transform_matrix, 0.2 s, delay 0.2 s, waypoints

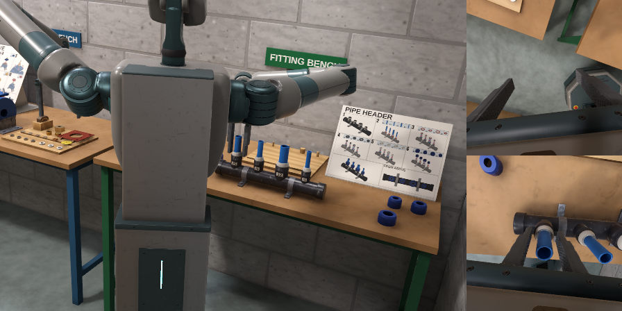R 438 -230 113, 0 0 -100, -51 -86 0, 50. L 569 448 179, 0 0 -100, 0 -100 0, 128. Base. Camera -1213 -61 717, 93 -9 -35, -6 -99 8
right matrix: 0.858 -0.514 0.000 0.438 -0.514 -0.858 0.000 -0.230 0.000 0.000 -1.000 0.113; gripper: 0.050
left matrix: 1.000 0.000 -0.002 0.569 0.000 -1.000 -0.001 0.448 -0.002 0.001 -1.000 0.179; gripper: 0.128
base: 0.000 0.000 0.000

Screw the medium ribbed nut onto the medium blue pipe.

right matrix: 0.857 -0.515 0.002 0.438 -0.515 -0.857 0.002 -0.229 0.001 -0.003 -1.000 0.128
left matrix: 1.000 0.000 -0.001 0.569 0.000 -1.000 -0.001 0.448 -0.001 0.001 -1.000 0.178
